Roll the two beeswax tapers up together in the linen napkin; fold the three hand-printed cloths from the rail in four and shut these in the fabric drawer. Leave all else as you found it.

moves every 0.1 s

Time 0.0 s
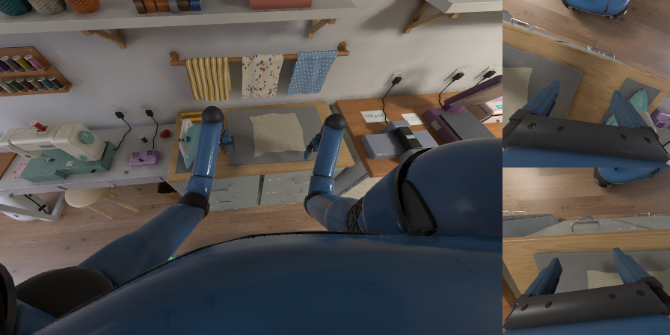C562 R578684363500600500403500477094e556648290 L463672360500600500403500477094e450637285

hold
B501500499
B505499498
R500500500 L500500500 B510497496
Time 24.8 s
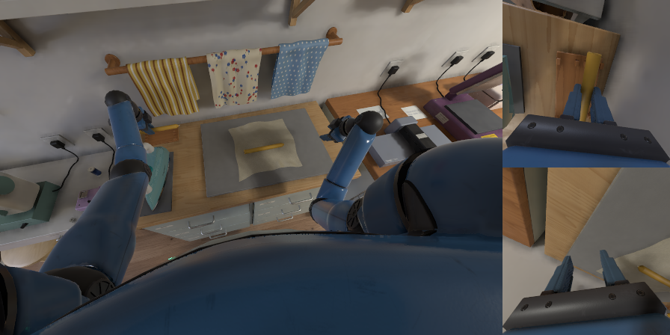C562 R582652374488584553438535430050e561649284 L373664387494597525478475594021e410613301

L510475465497500499500
L513476466497500499500
L517479472497500499500
L528486483
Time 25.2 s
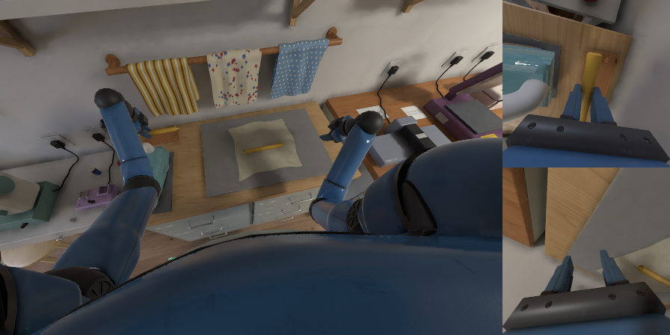C562 R582652374488584553438535430050e561649285 L380654374495598521477478595021e413624294

L540493494500500500500
L546497500501500500500
L546499502501500500500
L544500503502500500500
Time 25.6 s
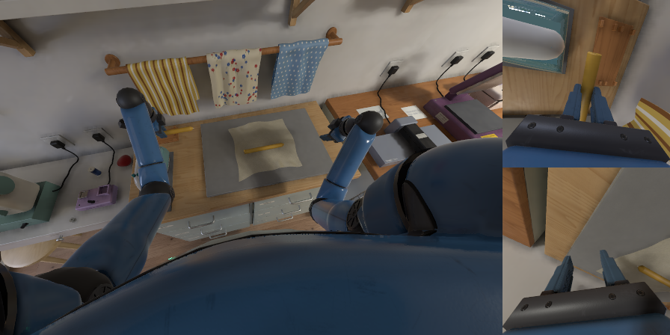C562 R582652374488584553438535430050e560649284 L400653373494597523478476595021e422630291

L543501504502500500500
L543501504502500500500
L543502504502500500500
L543502504
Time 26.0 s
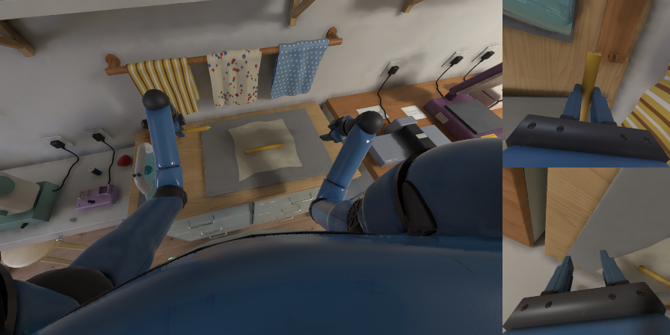C562 R582652374488584553438535430050e561649284 L419653375493596526478473594021e432633290

L543502502501501500500
L542502499
L541501498
L542501496
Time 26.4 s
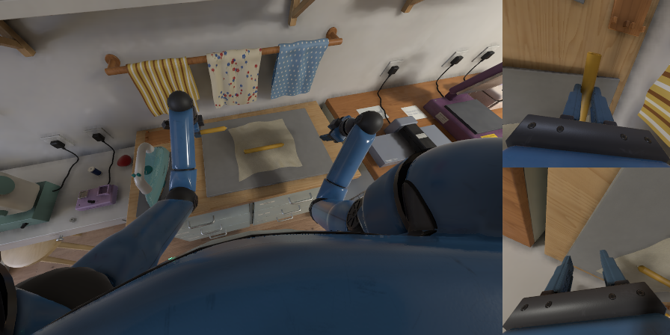C562 R582652374488584553438535430050e560649284 L438654375493596527478472594021e441635289

L543502494
L543503493
L543502492
L542502491
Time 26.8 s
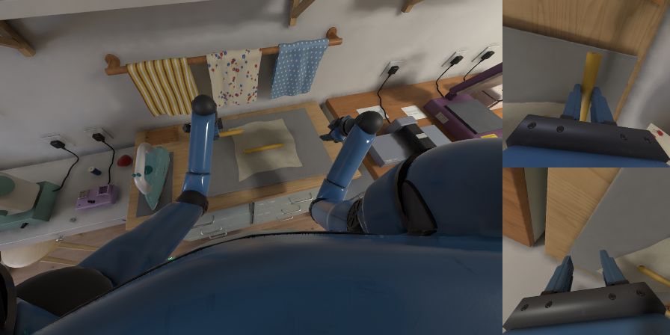C562 R582652374488584553438535430050e560649284 L457655372493596527478472594021e449636286

L542503490
L542504489
L541504489
L541504489
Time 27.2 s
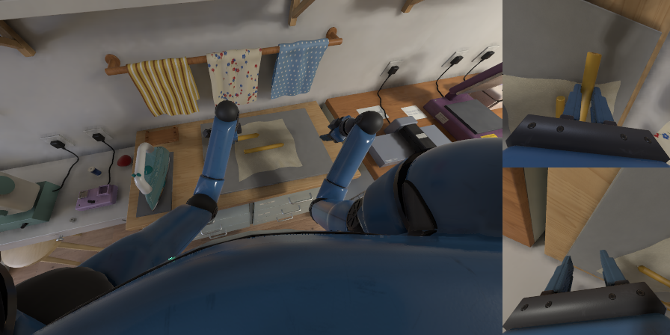C562 R582652374488584553438535430050e560649284 L476657367493596527478472594021e457637284

L541505488
L543506487499500499500
L544507485498500499500
L543509484498500499500
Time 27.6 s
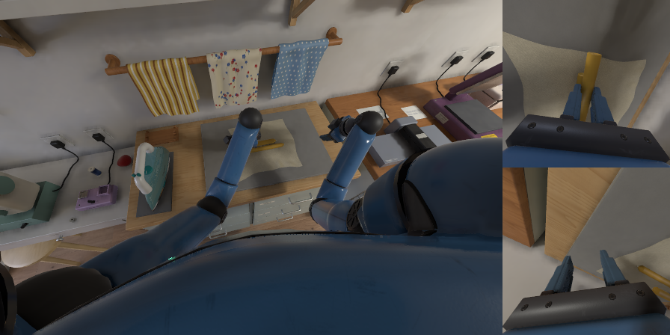C562 R582652374488584553438535430050e560649284 L495661361494597525478474594021e465636281

L539512484498500499500
L529515487498500499500
L517516491498500499500
L508516495
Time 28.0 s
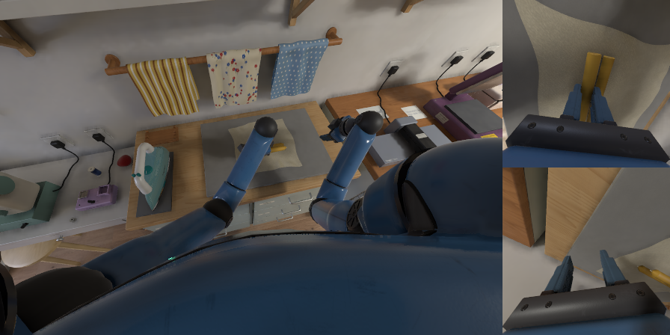C562 R582652374488584553438535430050e560649284 L506667356494597522478477595021e470636279

L503515497
L501509499
hold
L500499500
hold
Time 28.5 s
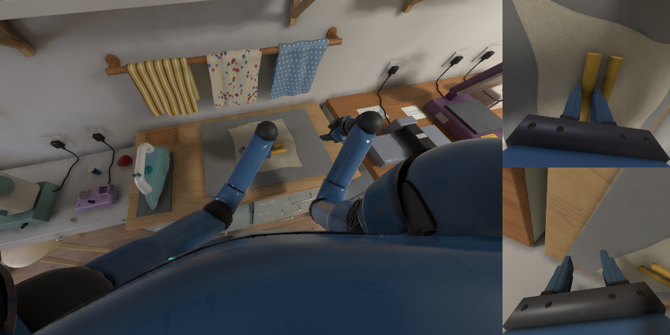C562 R582652374488584553438535430050e560649284 L507671356495597522478477595021e470637278

hold
L499501500
L500502500
L500503500
L500503500
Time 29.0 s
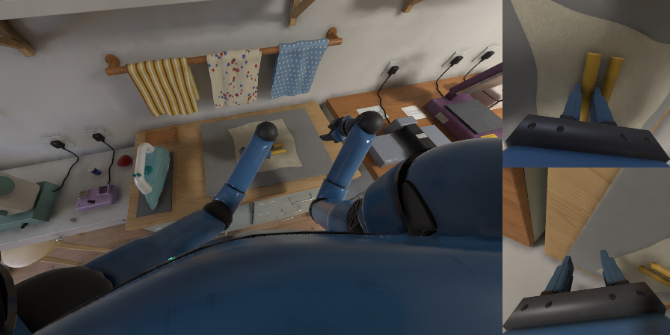C562 R582652374488584553438535430050e560649284 L507672356495597522478477595021e470637277

L500503499
hold
L500501499
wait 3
L499501500500500500510
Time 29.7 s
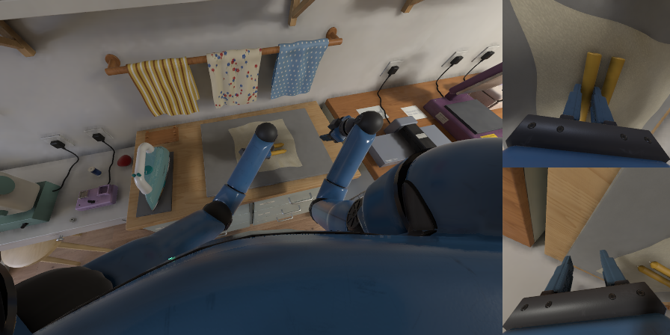C562 R582652374488584553438535430050e560649284 L507672356495597522478477595021e470638277

L499501500500500500506
hold
L500502499
hold
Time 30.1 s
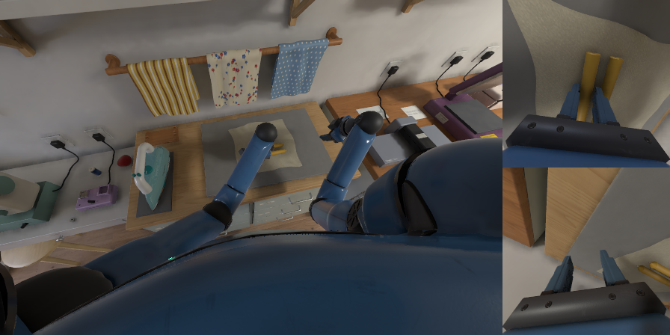C562 R582652374488584553438535430050e560649285 L507672356495597522478477595027e470638277

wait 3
R500498500 L500500500
R500493500e500493500 L500495500e500493500
R500485500e500485500 L500486500e500485500
R500479500e500480500 L500479500e501480501
